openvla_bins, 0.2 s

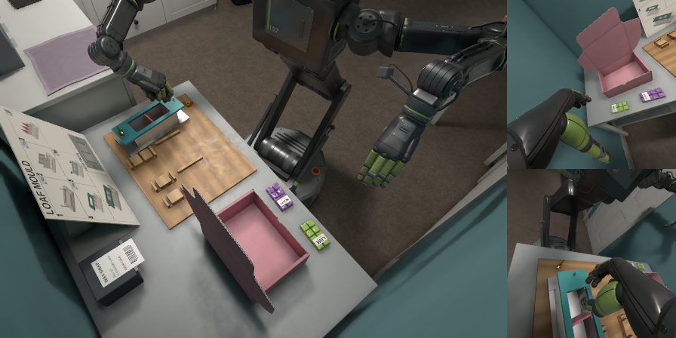R -311 -234 1081, -3 54 84, 100 -3 5, 26, tips 15 26 125, 24 67 125, 7 67 125, -10 40 66, -21 39 60. L 291 -16 788, -3 52 85, 63 -65 42, 96, tips 15 12 123, 21 -106 124, 4 -106 125, -13 -107 122, -28 -104 102. Base. Camera 942, 3 -53 -85

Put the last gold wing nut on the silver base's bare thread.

139 117 135 130 95 78 70 128 128 128 128 128 128 128 128 128 128 128 128 128 128 128 128 128 128 128 128 128 255 128 128 128 128 128 128 128 128 128 128 128 128 128 128 128 128 128 128
